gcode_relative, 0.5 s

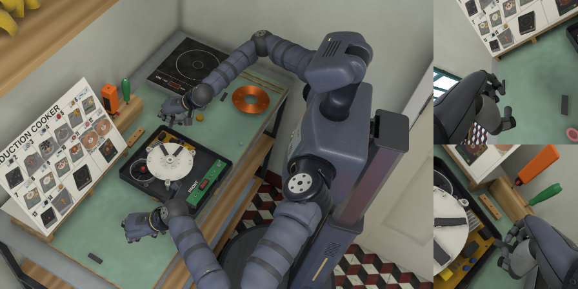R 554 -174 907, 2 -12 -99, 100 0 2, 2, tips 18 34 107, 18 58 108, 7 44 66, -10 42 59, -22 41 53. L 491 311 963, 0 0 -100, -100 -7 0, 14, tips 18 -26 107, 17 -67 108, 6 -44 74, -10 -40 66, -21 -39 59. Base. Camera 209 910 2253, 9 -61 -79, -96 -25 8

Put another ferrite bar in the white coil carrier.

T1 G91 G1 X-34.5 Y84.9 Z0.3 A-1.8 B0.3 C20.1 S0.0
T2 G91 G1 X0.0 Y0.0 Z0.0 A0.0 B0.0 C0.0 S14.0
